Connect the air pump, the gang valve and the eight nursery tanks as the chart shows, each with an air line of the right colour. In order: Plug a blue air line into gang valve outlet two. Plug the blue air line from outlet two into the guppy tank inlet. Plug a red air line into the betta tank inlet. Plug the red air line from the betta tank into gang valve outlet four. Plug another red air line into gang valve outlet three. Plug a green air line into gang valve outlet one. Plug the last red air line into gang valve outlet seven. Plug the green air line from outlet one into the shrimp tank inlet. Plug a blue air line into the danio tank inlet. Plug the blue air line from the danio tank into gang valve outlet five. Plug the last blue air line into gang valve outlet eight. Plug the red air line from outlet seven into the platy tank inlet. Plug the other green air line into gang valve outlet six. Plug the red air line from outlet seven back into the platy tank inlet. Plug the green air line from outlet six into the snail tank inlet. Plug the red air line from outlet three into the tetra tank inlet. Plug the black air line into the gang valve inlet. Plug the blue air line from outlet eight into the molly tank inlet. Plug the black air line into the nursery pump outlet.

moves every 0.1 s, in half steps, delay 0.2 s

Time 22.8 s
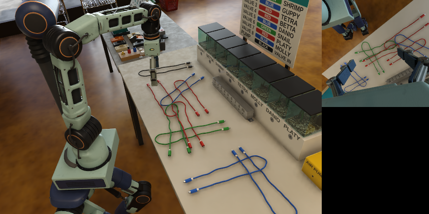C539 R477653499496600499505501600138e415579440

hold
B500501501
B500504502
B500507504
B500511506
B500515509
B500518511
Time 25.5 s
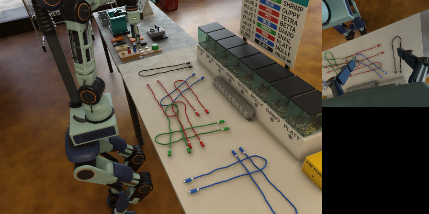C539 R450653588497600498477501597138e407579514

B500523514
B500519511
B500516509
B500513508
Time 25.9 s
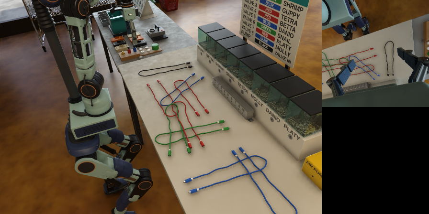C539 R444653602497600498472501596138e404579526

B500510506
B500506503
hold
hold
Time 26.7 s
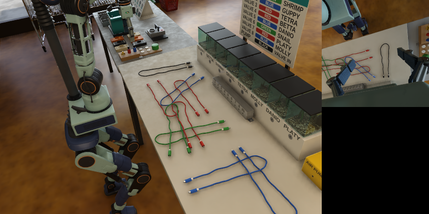C539 R440653609497600498470501595138e402579532

R543524494500496497460
R573542489503494493460
R597554488504492492460
R610560485504488492460
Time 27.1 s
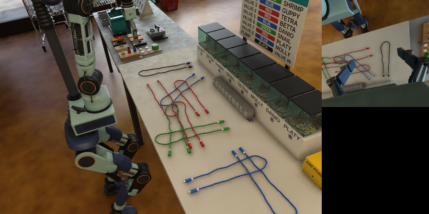C539 R446657608498600498468501595136e406579532

R612562484505486489460
R607562485507486485460
R608560487508486484460e557518487
R612562484508484484460
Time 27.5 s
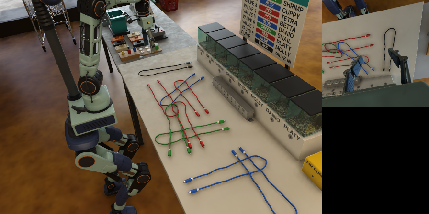C539 R469670605504600501460501591083e419582531

R612560484510484486469
R610560485510482486500
R612562484510482486500
R612562484510484486500
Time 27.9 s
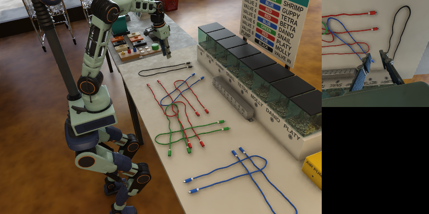C539 R493683601514599508449500586031e433587528

R612560484510486486500
R613562483508486487500e572552481
R612564484509488489500e574560479
R604568485507490490500e570564485
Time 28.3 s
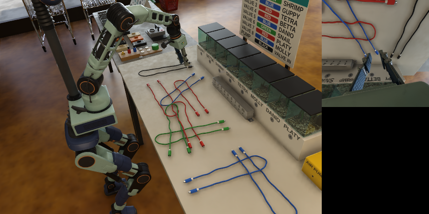C539 R517697597521596516439500579031e447595525

R590570488506492491500
R556558492505494494500
R524542495
R507518500
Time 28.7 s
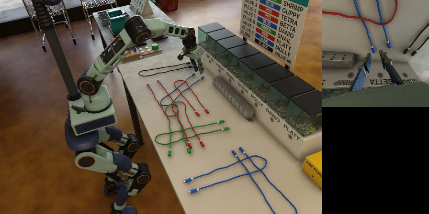C539 R538712594524594522433500574031e463609522

R501508502
R500502500
hold
hold
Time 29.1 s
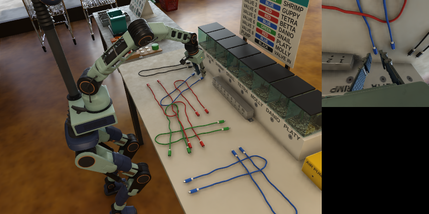C539 R539716594525594523433500574031e466612522

R500508500500502500500
R498518501
R498524501498502501500
R498524501
R500522500499502498500
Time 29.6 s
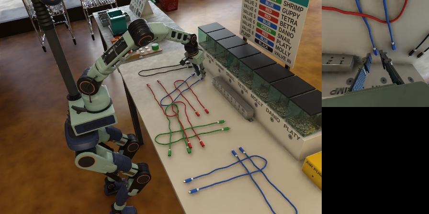C539 R539718594525594523433500575031e466613522

R500518500
R500510500
R500506500
hold
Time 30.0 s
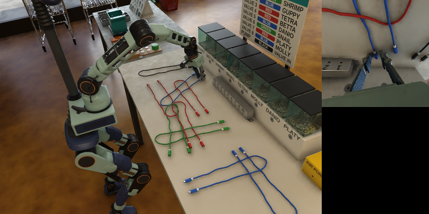C539 R539723594526594522434501575031e467614524

hold
R502504499500500500470
hold
hold
hold
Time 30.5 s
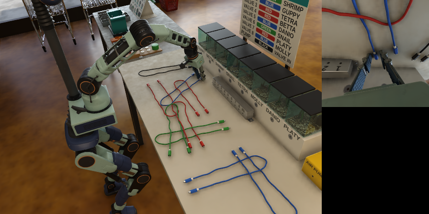C539 R539723594526594522434500575029e467614524

hold
hold
R500500500
R500492500
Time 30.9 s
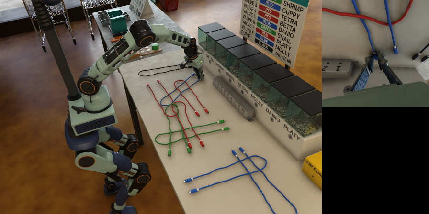C539 R539723594526594522434500575014e467614524

R500480500
R500460500
R500446500
R498442501
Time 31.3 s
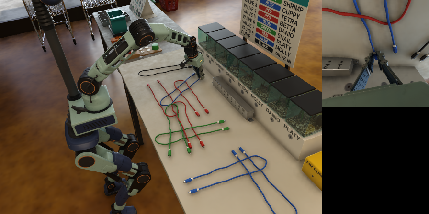C539 R539720594526594522434501575014e467613524

R501440502
R501440502
R501440502e487486489
R500444500
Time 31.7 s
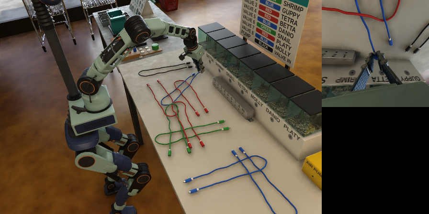C539 R539708594526594522434501575014e463609523

R502448499
R500466500
hold
hold
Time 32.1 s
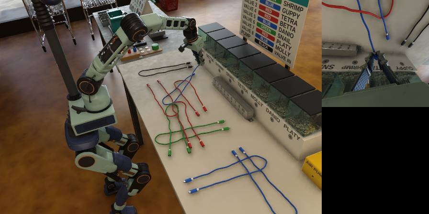C539 R539696594526594522434501575014e460605521

hold
R499500478500504500500
R500500448500510500500
R501498411501520502500
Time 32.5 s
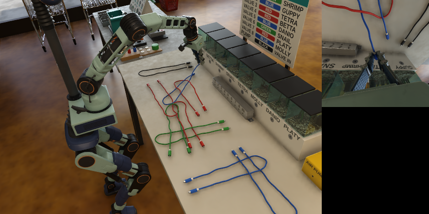C539 R539696594526594522434501576014e459605521

R502504386501528502500
R501526377501534502500
R503550390498536501500e481490474
R520580422498534501500
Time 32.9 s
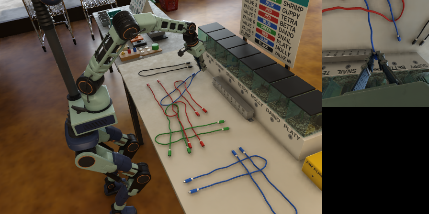C539 R539696573530594518448500585014e453600514

R534594458498526501500
R534576486500514500500
R524542500499504498500
R512516504
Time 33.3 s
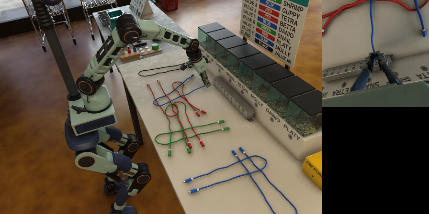C539 R544714559531594511468499595014e455602512

R505506504
R503502500
hold
hold
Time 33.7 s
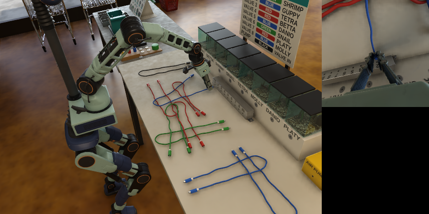C539 R546717559532594511469500595014e459606513

hold
hold
R501500502
R506502501
R508504501
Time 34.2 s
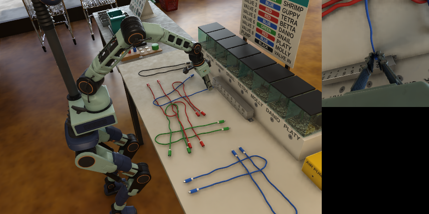C539 R546717559532594511469500595014e459606513

R510506500
R510506500
R510506500
R510504500
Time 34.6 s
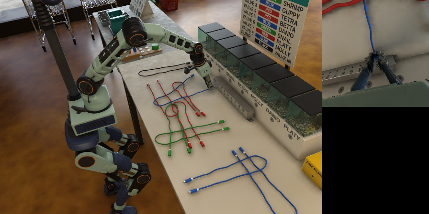C539 R548718559532594511469500595014e461607514

R510504500
R508504501
R508502501
R511500502
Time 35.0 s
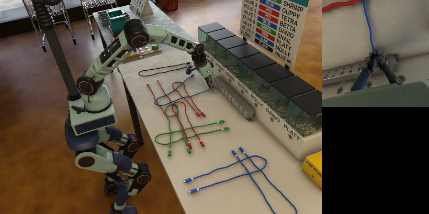C539 R550719559532594511469500595014e462609514

R512500504
R511500505
R513500505
R516500506
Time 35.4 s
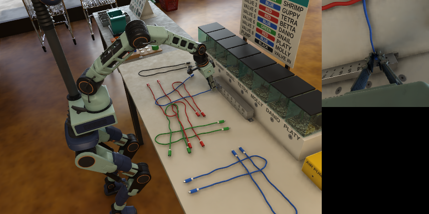C539 R552720560532594511469500595014e464611514

R517498507500500497500
R520498508
R523498508
R526498509
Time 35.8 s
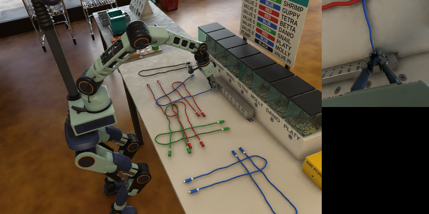C539 R553719560531595510469500595014e465612515

R523496508
R529496509
R503504500500500500500
hold
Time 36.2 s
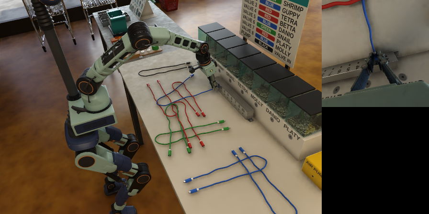C539 R554719561530595510469500595014e466613515

hold
hold
hold
hold
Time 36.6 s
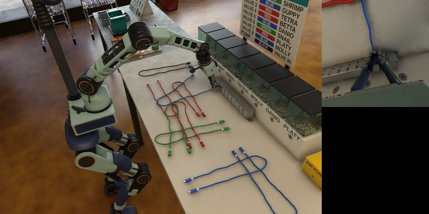C539 R554720561530595510469500595014e466613516

R500502500
R500500500500500500510
R499500498500500500508
hold
R500500500
R498496501
R492480499
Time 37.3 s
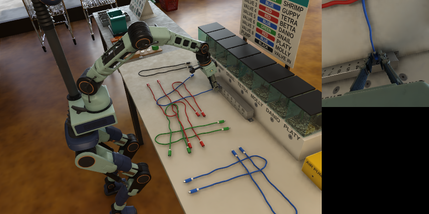C539 R554720560530595510469500595022e466613515

R480458500500498500508
R466428514500492500500
R457410536500482500500
R450416565500474500500
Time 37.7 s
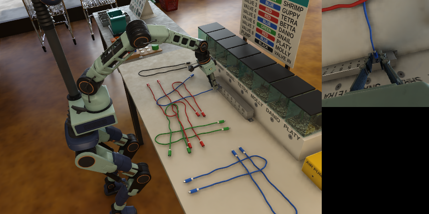C539 R552715560530595510468500595022e463610515

R447440587500470500500e475476510
R443468602500468500500e490488517
R441492603502468499500
R441518603503468500500
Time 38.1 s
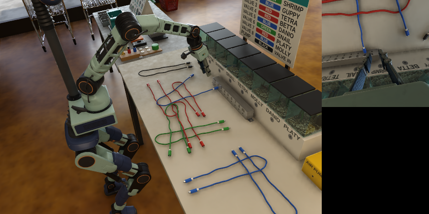C539 R542698573529595515452500588030e455601516

R444542597503470500500
R455568581503472500500
R464584560502478499500
R482570533502488499500
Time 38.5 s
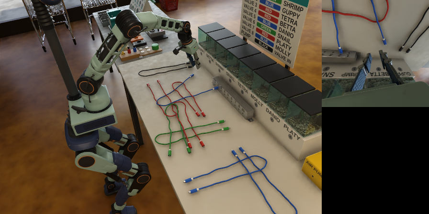C539 R530701595525594522433500575030e456602522

R491546511e519522506
R499522498
R502508499
R500502500
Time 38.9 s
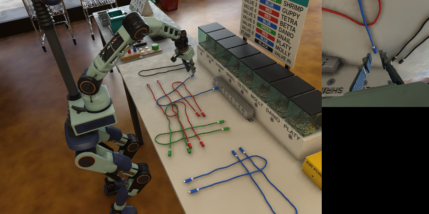C539 R525716604523594525426500567030e462607527

hold
hold
hold
R499508498498498501500
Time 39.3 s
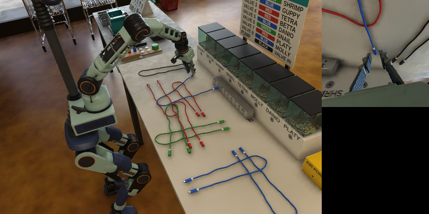C539 R525717604523594526426500567030e462608526

R499516498
R499522498500498500500
R499522498
R500518500
R500516500
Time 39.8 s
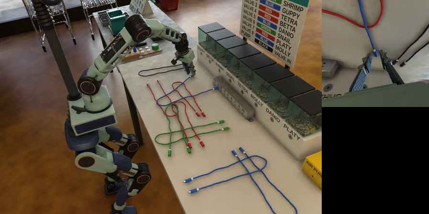C539 R525720604522594525425500566030e463609527

R500512500
R500506500
hold
R500504500500500500490
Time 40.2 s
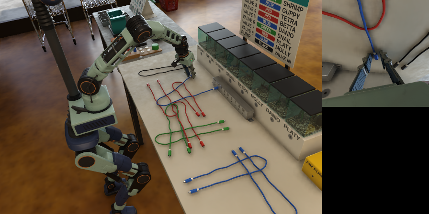C539 R525723604522594525425500566030e464610527

R500504500500500500490
R500504500500500500490
R502504499500500500480
hold
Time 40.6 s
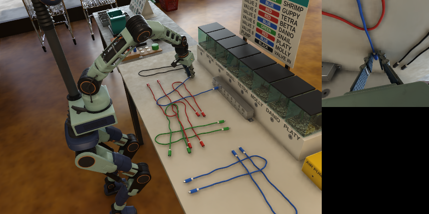C539 R525723604522594525425500566019e464610528

hold
hold
hold
R500500500
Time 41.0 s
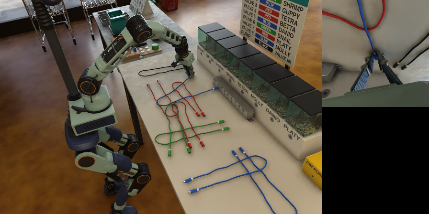C539 R525723604522594526425500566014e464610528

R500492500
R500480500
R500462500
R502448499
R501440502
